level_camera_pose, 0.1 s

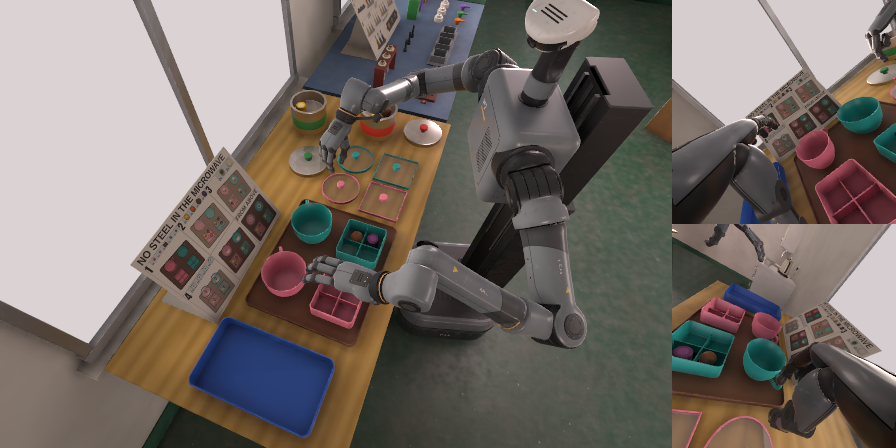R -8 852 800, 0 99 -14, -71 -9 -70, 19, tips 16 22 123, 26 71 125, 6 43 75, -13 40 66. L 9 787 353, -24 96 12, 88 27 -40, 96, tips 17 37 107, 32 -130 106, 6 -131 108, -21 -131 103. Base. Camera 1026, -1 83 56, 100 1 0
R498713450500599486429491430019t500500500i500500500m500500500r500500500 L502697338476596512588527460096t500500500i500500500m500500500r500500500 B500500500

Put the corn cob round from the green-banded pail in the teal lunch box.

R495713460498599487415492448019i500501500 Lr500501500
